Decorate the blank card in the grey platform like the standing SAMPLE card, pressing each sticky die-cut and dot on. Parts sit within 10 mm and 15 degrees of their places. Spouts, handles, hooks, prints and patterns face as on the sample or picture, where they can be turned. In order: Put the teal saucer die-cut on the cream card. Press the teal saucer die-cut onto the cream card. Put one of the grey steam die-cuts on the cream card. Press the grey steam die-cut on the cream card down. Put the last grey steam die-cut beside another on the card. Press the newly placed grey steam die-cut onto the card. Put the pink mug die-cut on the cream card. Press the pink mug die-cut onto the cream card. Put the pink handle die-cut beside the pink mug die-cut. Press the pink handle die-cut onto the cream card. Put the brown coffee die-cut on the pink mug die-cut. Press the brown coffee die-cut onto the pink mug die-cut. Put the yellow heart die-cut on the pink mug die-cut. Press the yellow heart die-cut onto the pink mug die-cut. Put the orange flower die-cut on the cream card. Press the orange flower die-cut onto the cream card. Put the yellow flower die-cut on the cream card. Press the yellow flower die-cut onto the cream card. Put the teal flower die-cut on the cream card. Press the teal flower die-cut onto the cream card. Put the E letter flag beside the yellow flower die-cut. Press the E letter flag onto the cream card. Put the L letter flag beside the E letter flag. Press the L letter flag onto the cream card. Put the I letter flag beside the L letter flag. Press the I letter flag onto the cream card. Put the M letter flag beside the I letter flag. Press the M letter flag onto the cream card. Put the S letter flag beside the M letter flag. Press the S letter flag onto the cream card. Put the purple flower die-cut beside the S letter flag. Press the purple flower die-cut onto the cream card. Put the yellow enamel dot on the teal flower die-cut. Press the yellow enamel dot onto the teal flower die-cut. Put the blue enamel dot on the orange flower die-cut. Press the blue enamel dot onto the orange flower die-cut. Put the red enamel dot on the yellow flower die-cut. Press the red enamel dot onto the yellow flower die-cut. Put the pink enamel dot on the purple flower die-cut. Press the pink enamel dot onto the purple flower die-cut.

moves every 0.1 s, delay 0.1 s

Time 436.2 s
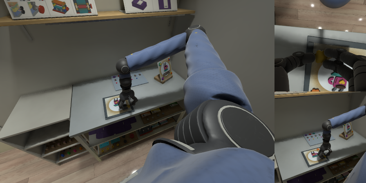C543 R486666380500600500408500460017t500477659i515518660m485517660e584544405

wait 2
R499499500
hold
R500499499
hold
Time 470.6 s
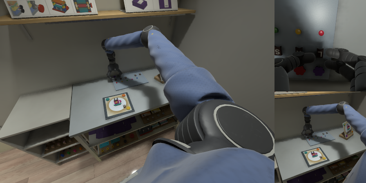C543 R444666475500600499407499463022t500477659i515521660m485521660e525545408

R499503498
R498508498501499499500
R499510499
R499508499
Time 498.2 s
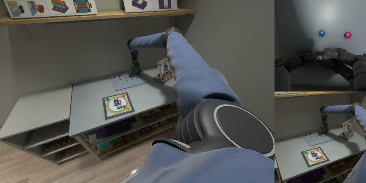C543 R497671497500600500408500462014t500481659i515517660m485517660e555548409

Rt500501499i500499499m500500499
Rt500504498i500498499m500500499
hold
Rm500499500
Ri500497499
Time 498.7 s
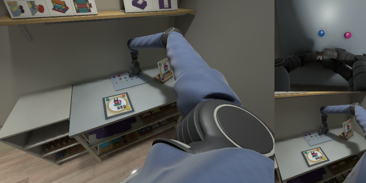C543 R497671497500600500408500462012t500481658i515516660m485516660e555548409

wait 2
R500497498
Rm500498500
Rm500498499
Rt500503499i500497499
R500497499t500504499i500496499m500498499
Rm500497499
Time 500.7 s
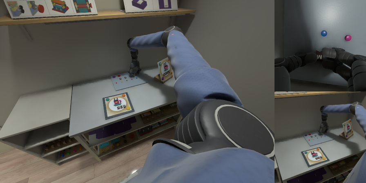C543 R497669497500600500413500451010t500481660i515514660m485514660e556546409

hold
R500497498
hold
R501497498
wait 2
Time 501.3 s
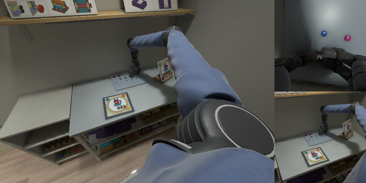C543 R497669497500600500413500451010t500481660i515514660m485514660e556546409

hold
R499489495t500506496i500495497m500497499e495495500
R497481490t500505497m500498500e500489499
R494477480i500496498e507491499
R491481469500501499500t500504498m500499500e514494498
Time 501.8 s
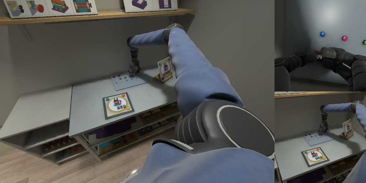C543 R496665495500600500413500451010t500482660i515514660m485514660e558542409

R488487458500502500500t500503498i500497498e517495498
R485494452499502500500e518497497
R484497448499502500500
R483498448499502500500
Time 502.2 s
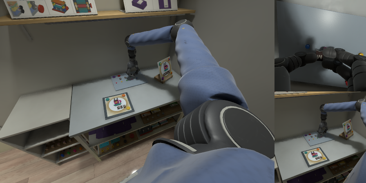C543 R491660479500600501412501453011t500482660i515514660m485515660e568538407

R484498448499502500500
R484498448499502500500i500498499e509501498
R483499447499502500500t500502499m500500499e504500499
R483499447499502500500e502502500
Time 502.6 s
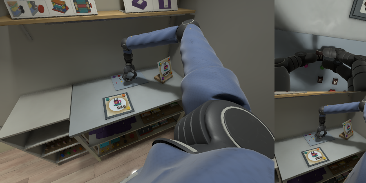C543 R484659457500600501410501456011t500482660i515514660m485515661e575538406

R484499448499502500500e501501500
R484499448499502500500
R483499449499502500500m500500501
R483498449499502500500m500499500
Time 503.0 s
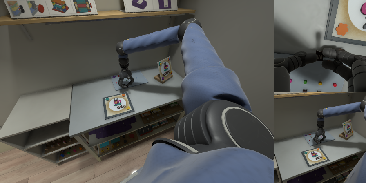C543 R477659434500600501409501459011t500482659i515515660m485515660e575537406

R484499448499502500500e491500502
R484499448499502500500
R484498448499502500500
R484499448499502500500
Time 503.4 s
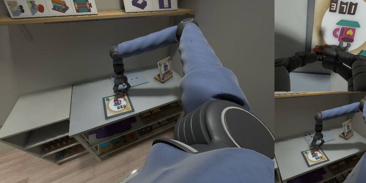C543 R470659412500600501408501462011t500482659i515514660m485515660e571537407

R484500449499502500500e481502504
R483500451499502500500e478500504
R485502456e478502503
R489506462499501500500e480506502
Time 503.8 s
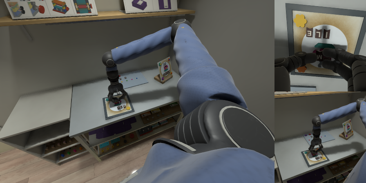C543 R463661391500600501407500465011t500482659i515514660m485515660e562538408

R492510473e485508502
R495512483500501500500
R498508491
hold
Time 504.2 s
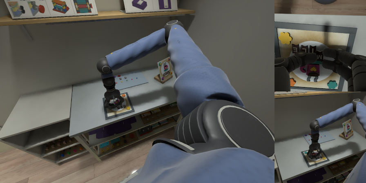C543 R459665379501600501406501466011t500482659i515514660m485515660e554540409

hold
hold
hold
hold
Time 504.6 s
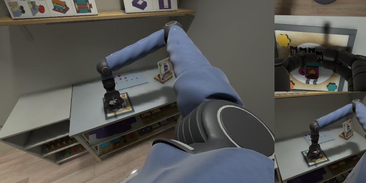C543 R459665378500600500406501466011t500482659i515514660m485515660e554540409

R499499500
hold
hold
R500499499
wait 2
R500503499
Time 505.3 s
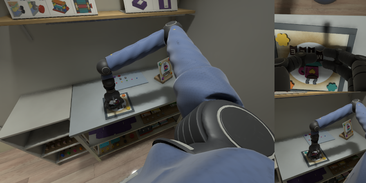C543 R459666378500600500406501466011t500482659i515514660m485515660e554540409

R500507499
R500508499
R500507499
R500505498
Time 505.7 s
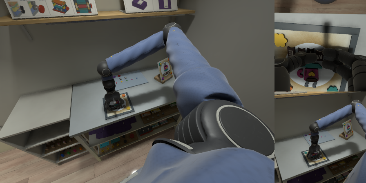C543 R459669378500600500406501466011t500482659i515514660m485515660e553542410

R500503498500500501500
Rt500501500i500499500m500499500
Rt500499501i500501500m500501500
Rt500497501i500502500m500502500
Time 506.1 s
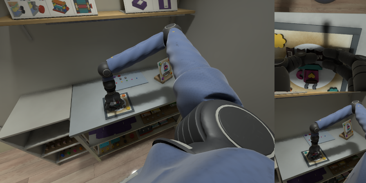C543 R459670379500600500406500466011t500482659i515515661m485515661e553543410

Rt500496501i500503500m500503500
hold
hold
Rt500497502
Rt500496502
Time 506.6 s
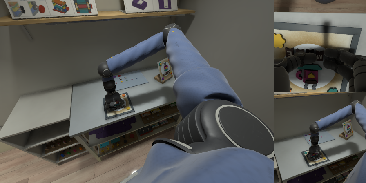C543 R459670378500600500406500466015t500480658i515518661m485518661e553543410

hold
Rt500496503
Rt500496503
hold
R501499499t500496503
R501496499
R499492498t500496503
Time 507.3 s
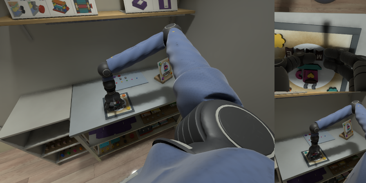C543 R459670379500600500406500466018t500478659i515518661m485518661e554543410

R493493496499500502500
R488497494498500504500t500503499
R491501496498500504500t500504497
R496504498t500504497
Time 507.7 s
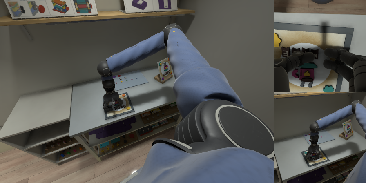C543 R456668377496600498406496466019t500477661i515518661m485518661e554543410

R500505498e502502500
R500505498
Rt500501501
Rt500500502
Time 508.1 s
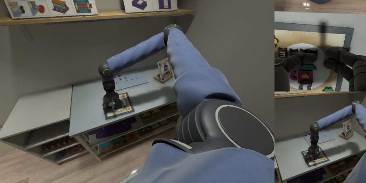C543 R455670377495600498406495466016t500480657i515518661m485518661e554544410

hold
hold
R500493501t500499503
R500484505t500496503i500503499m500503499
R502478514t500497501
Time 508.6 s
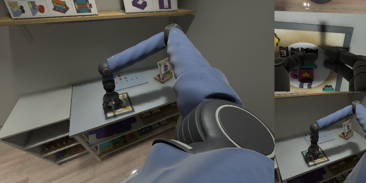C543 R455668378495600498406495466016t500480659i515518661m485518661e555543410

R504477525t500498500
R506482538501500499500t500500499i500501500m500501500
R506490545501499499500e513495498
R506496549e511496498
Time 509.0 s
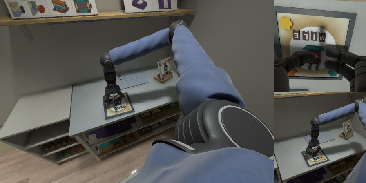C543 R457660391496600498406495466021t500477659i515521660m485521660e561540409

R507498552e508498498
R508499550501499499500
R507498550
R507498550
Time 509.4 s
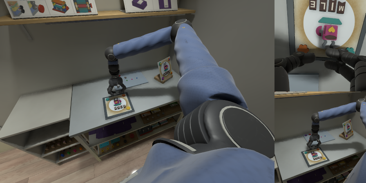C543 R460660414497600498407496464021t500478659i515521660m485521660e565538408

R507499551501500499500
R507499550e492499501
R507498551502499499500
R507498550
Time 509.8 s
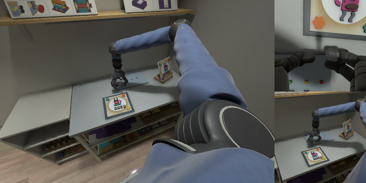C543 R464660437498600498407497464021t500478659i515521660m485521660e564538408

R507498550
R507498550
R507498551501499499500e477500502
R506499550
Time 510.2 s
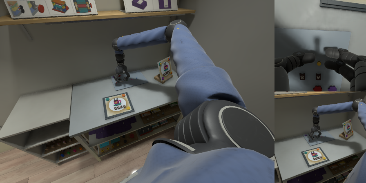C543 R467660459498600498407498463021t500478659i515521660m485521660e559539409

R506499549
R506503543502500499500
R505506536
R503510524
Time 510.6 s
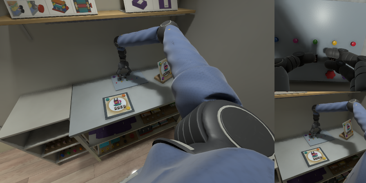C543 R470661480499600498407499462021t500478659i515521660m485521660e548540409

R502512514
R501508505
hold
R499497498501499500500
